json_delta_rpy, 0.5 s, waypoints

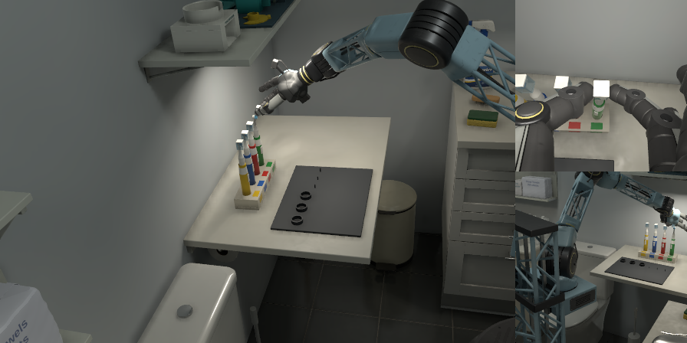R 990 59 1091, 77 27 -58, 35 -94 3, 15, tips 0 -20 175, 30 96 176, 0 18 178, -30 94 176. Base. Camera 35 1268 1800, 55 -65 -52, -81 -58 -12

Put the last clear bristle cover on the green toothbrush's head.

{"arm": {"position": {"x": 9.5, "y": 0.9, "z": -6.6}, "rotation": {"roll": 4.0, "pitch": -8.6, "yaw": 0.7}, "grip": 0.00, "thumb": {"thumb_x": 0.0, "thumb_y": 5.2, "thumb_z": -1.7}, "index": {"index_x": 0.0, "index_y": -2.0, "index_z": 0.0}, "middle": {"middle_x": 0.0, "middle_y": -7.4, "middle_z": -2.3}, "ring": {"ring_x": 0.0, "ring_y": 0.7, "ring_z": -0.1}}, "base": {"forward": -0.1, "left": 0.0, "turn_left": 0.0}}
